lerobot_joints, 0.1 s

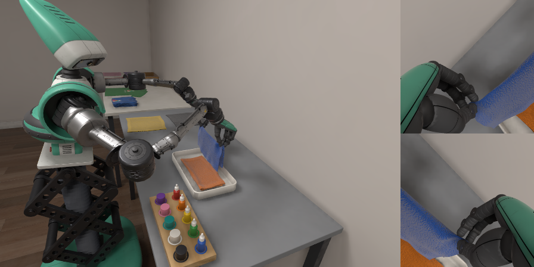R joints 64 58 -44 98 63 -74 20, 581 -294 1001, -1 0 -100, 98 18 -1, 1, tips 16 42 123, 24 59 125, 6 57 125, -10 43 56, -22 42 51. L joints 94 12 -83 79 57 -74 56, 585 -79 1005, -1 0 -100, -97 24 1, 0, tips 18 -45 122, 25 -59 125, 5 -54 124, -10 -43 56, -22 -42 51. Torso joints 255. Base. Camera 116 -1014 1446, 40 81 -43, 90 -42 5
{"right_j1.pos": 64.2, "right_j2.pos": 58.5, "right_j3.pos": -44.5, "right_j4.pos": 97.6, "right_j5.pos": 63.4, "right_j6.pos": -74.4, "right_j7.pos": 19.7, "right_grip.pos": 1, "right_thumb_x.pos": 16.3, "right_thumb_y.pos": 41.7, "right_thumb_z.pos": 122.7, "right_index_x.pos": 23.7, "right_index_y.pos": 58.7, "right_index_z.pos": 125.2, "right_middle_x.pos": 5.6, "right_middle_y.pos": 57.3, "right_middle_z.pos": 125.0, "right_ring_x.pos": -10.4, "right_ring_y.pos": 43.3, "right_ring_z.pos": 55.7, "right_little_x.pos": -21.9, "right_little_y.pos": 41.8, "right_little_z.pos": 51.1, "left_j1.pos": 94.4, "left_j2.pos": 11.5, "left_j3.pos": -82.8, "left_j4.pos": 79.1, "left_j5.pos": 57.0, "left_j6.pos": -74.4, "left_j7.pos": 55.8, "left_grip.pos": 0, "left_thumb_x.pos": 18.0, "left_thumb_y.pos": -45.4, "left_thumb_z.pos": 121.6, "left_index_x.pos": 25.2, "left_index_y.pos": -59.2, "left_index_z.pos": 125.3, "left_middle_x.pos": 5.2, "left_middle_y.pos": -53.9, "left_middle_z.pos": 123.8, "left_ring_x.pos": -10.2, "left_ring_y.pos": -43.1, "left_ring_z.pos": 55.9, "left_little_x.pos": -21.8, "left_little_y.pos": -41.6, "left_little_z.pos": 50.9, "t1.pos": 254.6, "forward.pos": 0.0, "left.pos": 0.0, "turn_left.pos": 0.0}

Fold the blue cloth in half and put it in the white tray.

{"right_j1.pos": 63.7, "right_j2.pos": 59.0, "right_j3.pos": -43.8, "right_j4.pos": 93.7, "right_j5.pos": 64.6, "right_j6.pos": -72.5, "right_j7.pos": 15.4, "right_grip.pos": 0, "right_thumb_x.pos": 18.5, "right_thumb_y.pos": 63.9, "right_thumb_z.pos": 112.4, "right_index_x.pos": 21.2, "right_index_y.pos": 45.0, "right_index_z.pos": 119.9, "right_middle_x.pos": 5.2, "right_middle_y.pos": 44.6, "right_middle_z.pos": 118.8, "right_ring_x.pos": -10.7, "right_ring_y.pos": 43.7, "right_ring_z.pos": 55.4, "right_little_x.pos": -21.1, "right_little_y.pos": 40.9, "right_little_z.pos": 51.7, "left_j1.pos": 94.0, "left_j2.pos": 6.3, "left_j3.pos": -83.0, "left_j4.pos": 72.5, "left_j5.pos": 56.0, "left_j6.pos": -72.8, "left_j7.pos": 54.9, "left_grip.pos": 0, "left_thumb_x.pos": 18.7, "left_thumb_y.pos": -64.2, "left_thumb_z.pos": 112.4, "left_index_x.pos": 21.6, "left_index_y.pos": -44.4, "left_index_z.pos": 119.4, "left_middle_x.pos": 5.7, "left_middle_y.pos": -44.5, "left_middle_z.pos": 118.9, "left_ring_x.pos": -10.7, "left_ring_y.pos": -42.6, "left_ring_z.pos": 56.2, "left_little_x.pos": -21.4, "left_little_y.pos": -41.6, "left_little_z.pos": 50.9, "t1.pos": 254.6, "forward.pos": -0.1, "left.pos": 0.2, "turn_left.pos": 0.0}
